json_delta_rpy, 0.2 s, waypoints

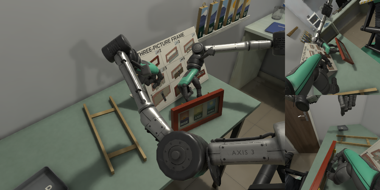R 438 -66 99, -62 24 -74, 36 93 0, 15, tips 16 26 124, 16 67 125, 6 45 62, -10 43 56, -22 41 51. L 522 134 233, 1 0 -100, 18 98 0, 22, tips 16 -21 106, 17 -72 108, 7 -43 74, -10 -40 66, -22 -39 59. Base. Camera 134 622 743, 49 -58 -64, -76 -65 0

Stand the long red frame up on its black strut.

{"right": {"position": {"x": 10.3, "y": -4.4, "z": -5.0}, "rotation": {"roll": 1.4, "pitch": 3.8, "yaw": 0.0}, "grip": 0.01, "thumb": {"thumb_x": 4.5, "thumb_y": 30.1, "thumb_z": -11.1}, "index": {"index_x": 3.0, "index_y": -29.0, "index_z": -11.0}, "middle": {"middle_x": 0.0, "middle_y": -0.7, "middle_z": 0.8}, "ring": {"ring_x": -0.2, "ring_y": 0.0, "ring_z": 0.3}, "little": {"little_x": 0.6, "little_y": -0.8, "little_z": 0.8}}, "left": {"position": {"x": -0.3, "y": 0.0, "z": 0.0}, "rotation": {"roll": 0.0, "pitch": 0.0, "yaw": -0.1}, "thumb": {"thumb_x": -0.1, "thumb_y": 0.0, "thumb_z": 0.0}, "index": {"index_x": 0.7, "index_y": 0.0, "index_z": 0.0}, "middle": {"middle_x": 0.0, "middle_y": -0.7, "middle_z": -0.7}, "ring": {"ring_x": 0.0, "ring_y": -0.2, "ring_z": 0.1}, "little": {"little_x": 0.5, "little_y": 0.0, "little_z": -0.4}}, "base": {"forward": -0.5, "left": -0.4, "turn_left": 0.0}}
